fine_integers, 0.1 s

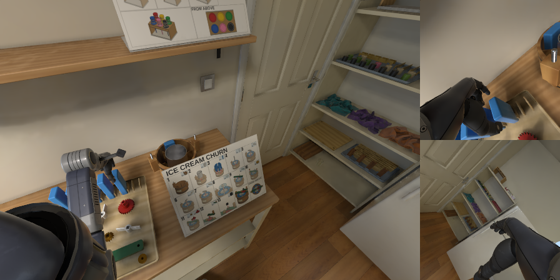R 357 -401 1280, 26 -33 -91, 89 -29 36, 96, tips 15 -12 123, 21 106 124, 4 106 125, -13 107 122, -28 104 102. L 400 534 1007, 0 0 -100, -77 -64 0, 46, tips 15 -5 125, 15 -88 126, 6 -44 74, -10 -41 66, -21 -39 59. Base. Camera 111 22 1598, 69 20 -69, 28 -96 0
35719,-40123,127956,22305,15379,381,9600,1494,-1203,12306,2111,10564,12424,395,10632,12533,-1255,10668,12163,-2815,10435,10223,39963,53448,100737,28429,-13366,-55,4565,1455,-538,12456,1483,-8841,12560,604,-4366,7408,-1010,-4069,6562,-2101,-3933,5944,0,0,0

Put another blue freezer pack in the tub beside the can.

35721,-40109,127957,22302,15380,372,9600,1492,-1200,12307,2112,10562,12425,393,10631,12533,-1256,10665,12164,-2816,10434,10224,39885,53419,99314,28472,-13270,-81,4495,1457,-674,12455,1484,-8700,12560,605,-4378,7416,-1013,-4066,6562,-2139,-3932,5886,-10,6,0
